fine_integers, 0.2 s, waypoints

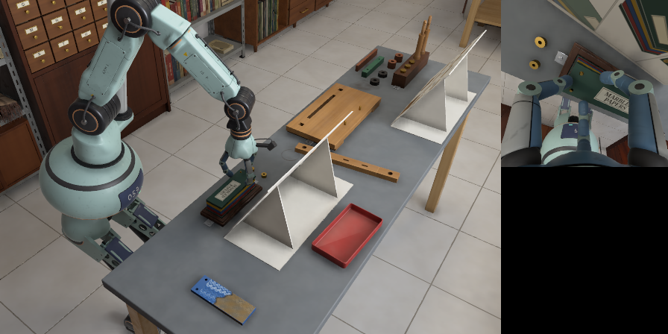R 415 47 74, 0 0 -100, -28 -96 0, 51, tips 0 -29 145, 32 16 146, -31 15 146. Base. Camera 813 -952 1004, -27 72 -64, 94 34 -1
41477,4682,7388,-31069,4358,-21,5064,0,-2912,14522,3212,1605,14619,-3136,1541,14606,0,0,0

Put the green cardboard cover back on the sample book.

41472,4672,7138,-31080,4357,-22,3595,0,-2429,14356,1862,1076,14235,-1809,1034,14217,-23,-12,0
